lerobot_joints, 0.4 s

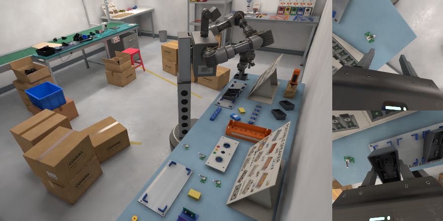R joints 109 1 -110 120 -64 8 61, 383 -30 98, 0 -1 -100, -56 -83 1, 57. L joints 113 21 -121 109 -62 13 -6, 499 172 108, 0 0 -100, 2 100 0, 70. Torso joints 680. Base. Camera -194 -1692 931, -5 82 -57, 100 2 -6
{"right_j1.pos": 109.3, "right_j2.pos": 1.2, "right_j3.pos": -109.8, "right_j4.pos": 120.2, "right_j5.pos": -64.1, "right_j6.pos": 7.6, "right_j7.pos": 61.4, "right_grip.pos": 52, "left_j1.pos": 112.8, "left_j2.pos": 21.0, "left_j3.pos": -121.2, "left_j4.pos": 109.1, "left_j5.pos": -61.7, "left_j6.pos": 13.1, "left_j7.pos": -5.7, "left_grip.pos": 63, "t1.pos": 680.1, "forward.pos": 0.0, "left.pos": 0.0, "turn_left.pos": 0.0}

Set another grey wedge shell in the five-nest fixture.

{"right_j1.pos": 103.5, "right_j2.pos": -1.3, "right_j3.pos": -113.3, "right_j4.pos": 117.0, "right_j5.pos": -63.4, "right_j6.pos": 1.8, "right_j7.pos": 57.9, "right_grip.pos": 42, "left_j1.pos": 112.8, "left_j2.pos": 21.1, "left_j3.pos": -121.2, "left_j4.pos": 109.2, "left_j5.pos": -61.7, "left_j6.pos": 13.0, "left_j7.pos": -5.7, "left_grip.pos": 63, "t1.pos": 680.1, "forward.pos": 0.2, "left.pos": 0.0, "turn_left.pos": 0.0}
